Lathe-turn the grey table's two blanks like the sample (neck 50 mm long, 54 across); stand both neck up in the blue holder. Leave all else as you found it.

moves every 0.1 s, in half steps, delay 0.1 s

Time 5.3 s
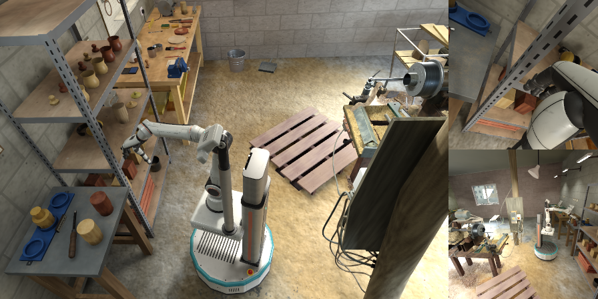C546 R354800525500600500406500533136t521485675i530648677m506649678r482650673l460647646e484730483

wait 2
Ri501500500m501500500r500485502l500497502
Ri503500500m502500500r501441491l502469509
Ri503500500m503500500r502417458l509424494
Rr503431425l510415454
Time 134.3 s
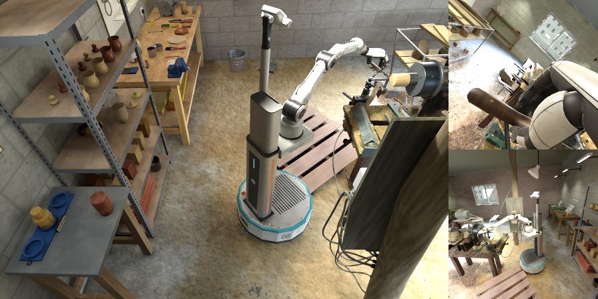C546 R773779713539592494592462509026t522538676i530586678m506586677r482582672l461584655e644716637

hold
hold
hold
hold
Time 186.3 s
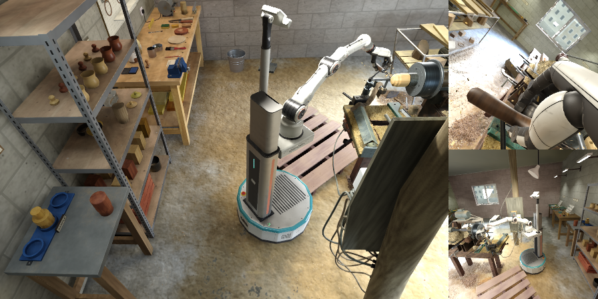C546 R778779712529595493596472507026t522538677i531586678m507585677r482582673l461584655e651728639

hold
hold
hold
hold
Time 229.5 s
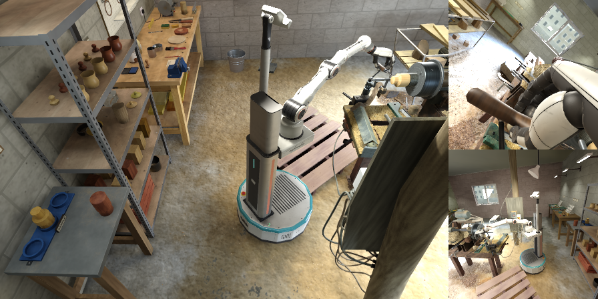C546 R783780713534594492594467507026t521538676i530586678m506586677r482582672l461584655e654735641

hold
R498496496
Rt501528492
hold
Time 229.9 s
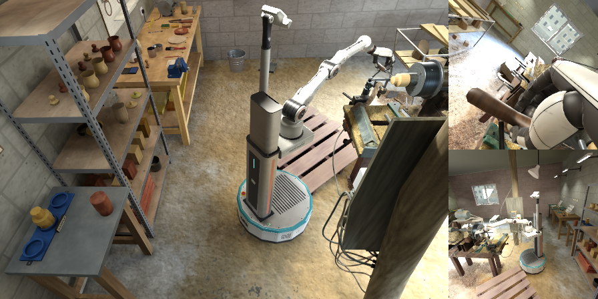C546 R783779713534594492594467507026t521538676i530586678m506586677r482582672l461584655e654735641

hold
hold
R496496493
R496496488
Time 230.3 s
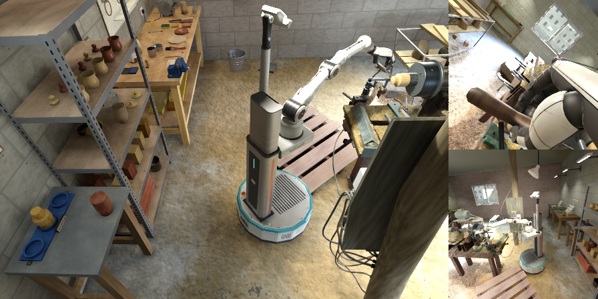C546 R783780713534594492594467507026t521538676i530586678m506586677r482582672l461584655e653734641

hold
hold
hold
hold
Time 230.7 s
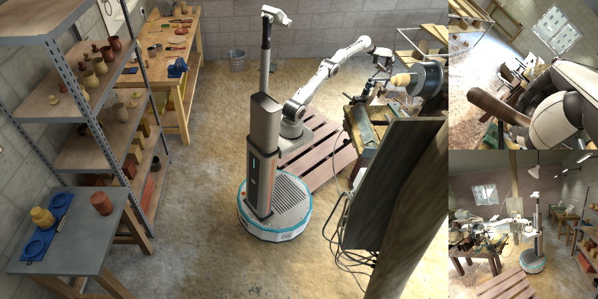C546 R783779713534594492594467507026t521538676i530586678m506586677r482582672l461584655e653733641

hold
hold
hold
hold
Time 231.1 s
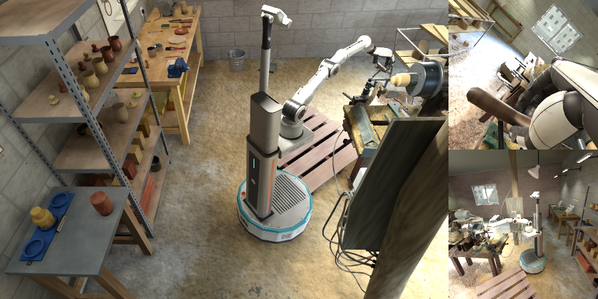C546 R783779713534594492594467507026t521538676i530586678m506586677r482582672l461584655e653733641

R500496491
hold
R499494489500498500500
hold
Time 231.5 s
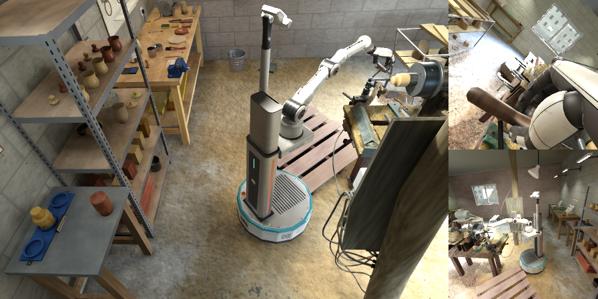C546 R783780712534594492594467507026t522538676i530586678m506586677r482582672l461584655e653732640

hold
hold
hold
hold
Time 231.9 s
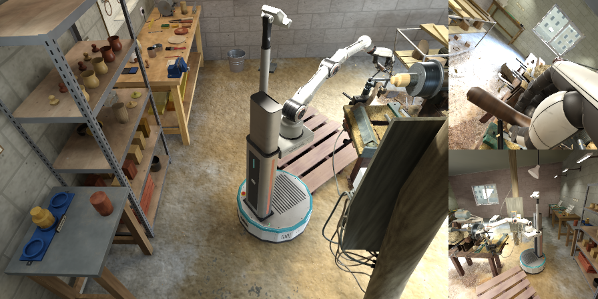C546 R783779712534594492594467508026t522538676i530586678m506586677r483582672l461584655e653731640

hold
hold
hold
hold
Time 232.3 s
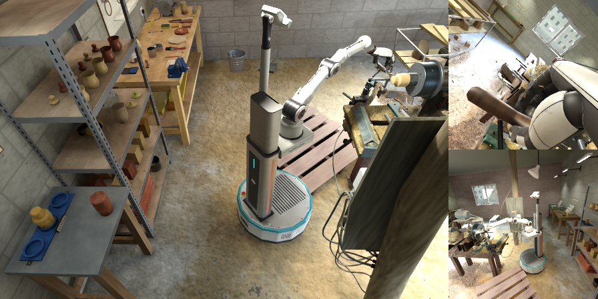C546 R783779712534594492594467508026t522538676i530586678m506586677r483582672l461584655e653731640

R501496488
hold
R503496487
hold
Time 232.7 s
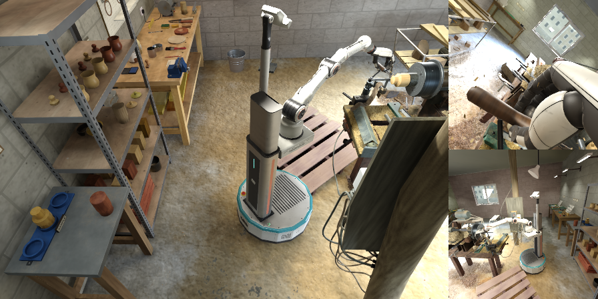C546 R783779712534594492594467508026t522539676i530586678m506586677r483582672l461584655e653731640

hold
hold
Rt498527492i499484494r500498500
hold
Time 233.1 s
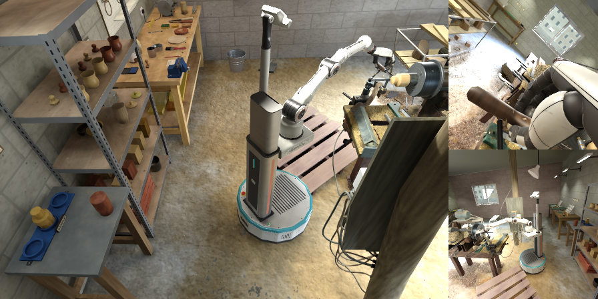C546 R783779712533594492594467508026t522539676i530586678m506586677r483582672l461584655e653731640

hold
Rr500497499
hold
hold
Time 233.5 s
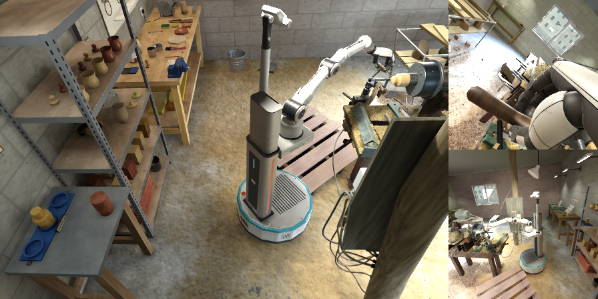C546 R783779712534594492594467508026t522539676i531586678m506586677r482582673l461584655e653731640

hold
R502496486
R502496486500498500500
hold
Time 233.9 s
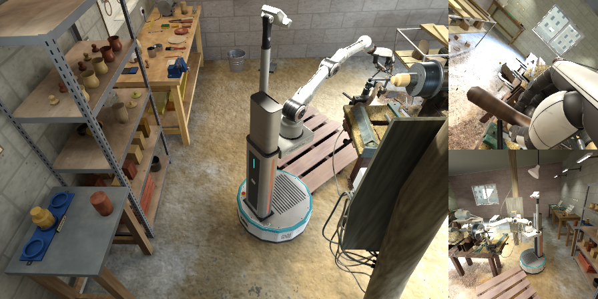C546 R783779712534594492594467508026t522539676i531586678m506586677r482581673l461584655e652730639

hold
hold
hold
Rt496527492i498483494r501497499
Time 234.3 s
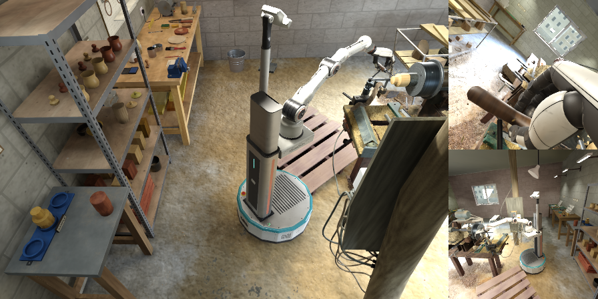C546 R783779712533594493594467509026t523539676i531586678m506586677r482581672l461584655e652730639

hold
hold
hold
hold
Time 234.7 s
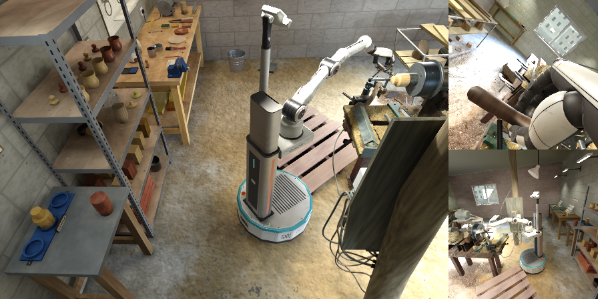C546 R783779712533594493594467509026t522539676i530586678m506586677r483581672l461584655e652730639

hold
hold
hold
hold
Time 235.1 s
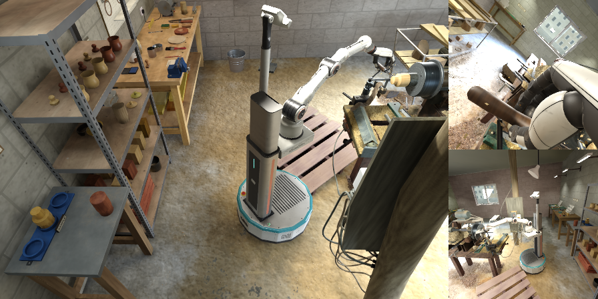C546 R783779712533594493594467509026t522539676i530586678m506586677r483581672l461584655e652730639

hold
hold
hold
hold
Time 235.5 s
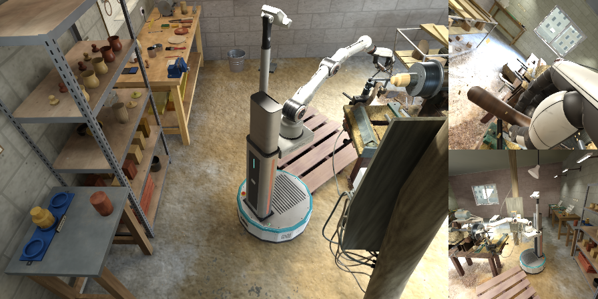C546 R783779712533594493594467509026t522539676i530586678m506586677r483581672l461584655e652730639

hold
R503498485t495526492
R503498485499500498500
hold
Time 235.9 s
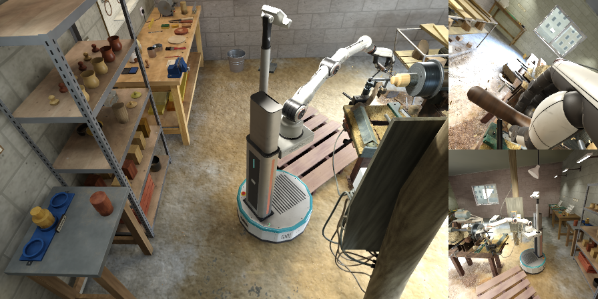C546 R783779712533594493594467509026t522539676i530586678m506586677r483581672l461584655e652730639

hold
hold
hold
hold
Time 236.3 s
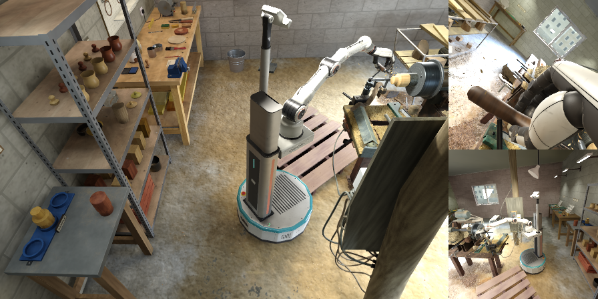C546 R783779712534594493594467509026t522539676i530586678m506586677r483581672l461584655e652729639

hold
hold
hold
R502496486500500500500
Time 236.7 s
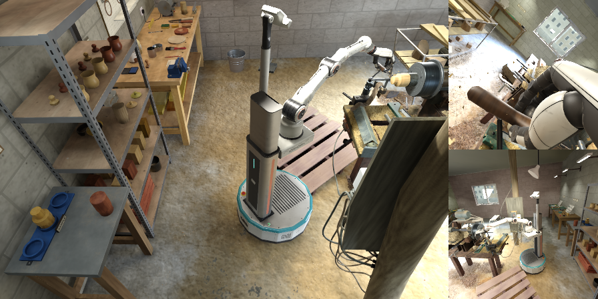C546 R783779712534594493594467509026t522539676i530586678m506586677r483581672l461584655e652729639

hold
R504496487
Rt494526492m500491496
hold
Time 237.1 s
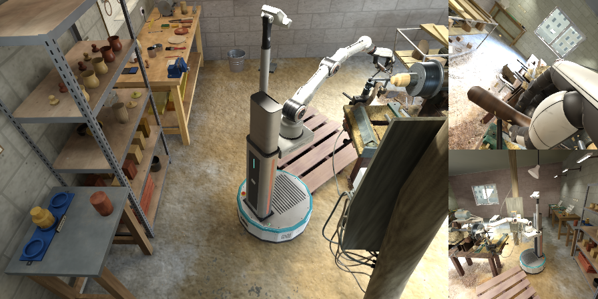C546 R783779712534594493594467509026t522539676i530587678m506586677r483581672l461584655e652729639

hold
hold
hold
hold
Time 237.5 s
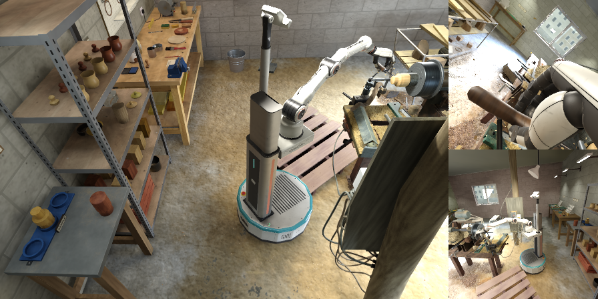C546 R783779712534594493594467509026t522539676i530587678m506586677r483581672l461584655e653730639

hold
hold
hold
hold
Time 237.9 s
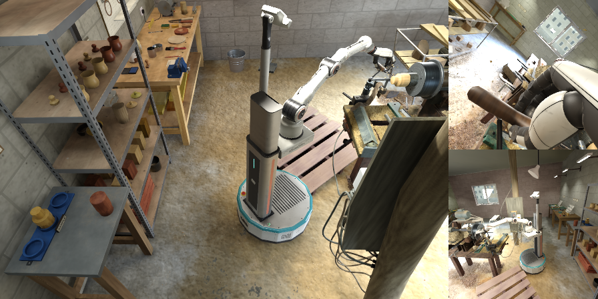C546 R783779712534594493594467509026t522539676i530587678m506586677r483581672l461584655e653730639

Rt493526492
R502494486
hold
hold
